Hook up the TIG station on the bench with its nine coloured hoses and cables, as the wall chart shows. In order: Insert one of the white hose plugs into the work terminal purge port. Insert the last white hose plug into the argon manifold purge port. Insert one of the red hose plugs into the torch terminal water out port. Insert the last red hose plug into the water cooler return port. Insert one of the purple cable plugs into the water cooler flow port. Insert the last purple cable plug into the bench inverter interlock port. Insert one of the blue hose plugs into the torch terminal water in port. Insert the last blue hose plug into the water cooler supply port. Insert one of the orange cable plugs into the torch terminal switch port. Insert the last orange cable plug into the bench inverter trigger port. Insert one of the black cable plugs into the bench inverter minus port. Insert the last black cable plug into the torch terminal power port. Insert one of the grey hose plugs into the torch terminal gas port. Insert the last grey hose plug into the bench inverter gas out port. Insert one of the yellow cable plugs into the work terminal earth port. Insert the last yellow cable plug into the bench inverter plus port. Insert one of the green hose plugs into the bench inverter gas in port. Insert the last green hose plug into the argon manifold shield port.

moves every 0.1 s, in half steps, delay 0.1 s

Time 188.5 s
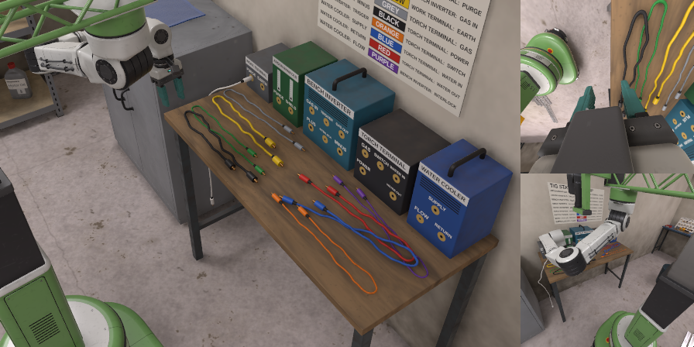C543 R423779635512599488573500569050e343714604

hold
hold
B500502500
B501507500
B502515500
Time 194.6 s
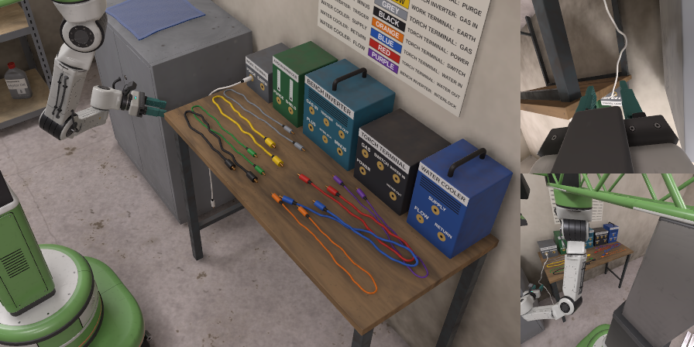C543 R403830692593536512487500599045e336778610

R500552500e505544502
R500548500e503542501
R500542500e500542500
R500542500e499542498
R500542500e499542498
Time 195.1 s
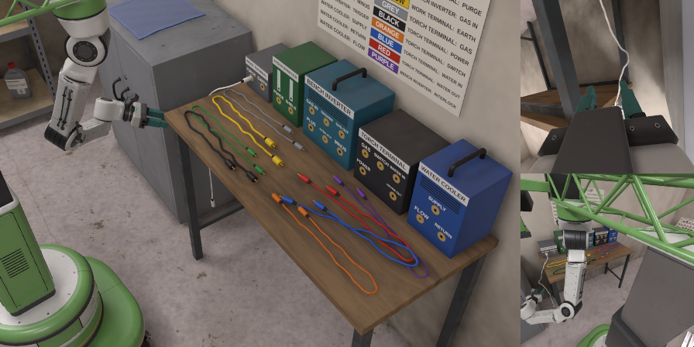C543 R403843692593536512487500599045e336789610

R500542500e500542500
R500540500e499542498
R500542500e499542498
R500544500e502544499
R500542500e499542498
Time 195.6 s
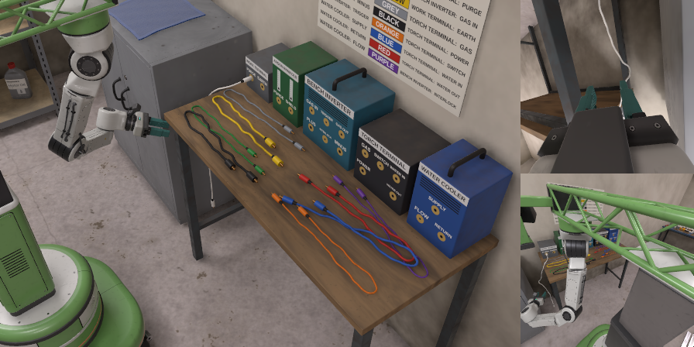C543 R403854692593536512487500599045e336801610

R500542500e499542498
R500542500e499542498
R500540500e499542498
R500542500e500542500
R500544500e500542500
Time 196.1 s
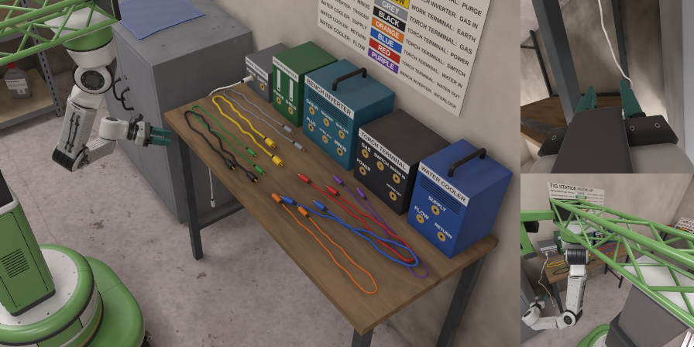C543 R403866692593536512487500599045e336812610

R500542500e499542498
R500538500e499542498
R500542500e501542497
R500544500e502542499
R500542500e499542498
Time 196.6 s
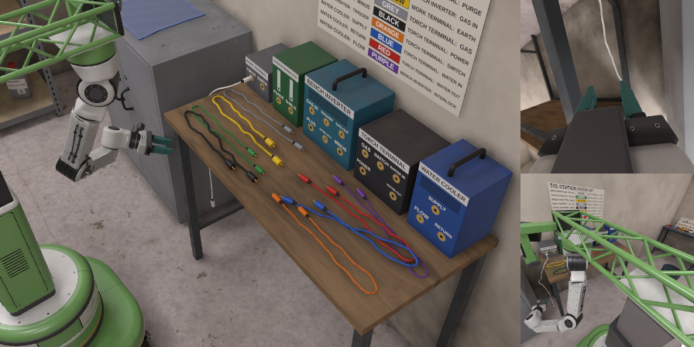C543 R403876692593536512487500599045e337823610

R500542500e499542498
R500542500e499542498
R500542500e500542500
R500540500e499542498
R500540500e499542498
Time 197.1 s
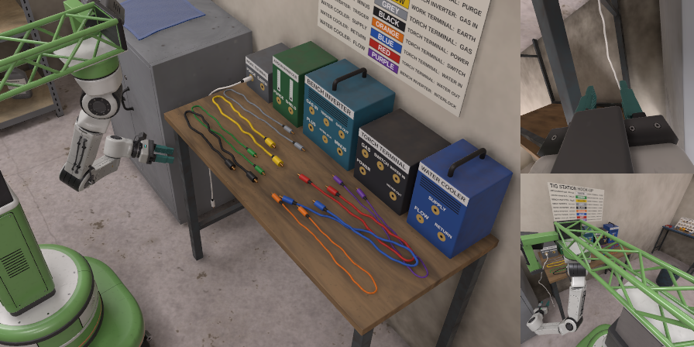C543 R403889692593536512487500599045e337835610

R500542500e499542498
R500542500e499542498
R500542500e499542498
R500542500e499542498
R500544500e500542500
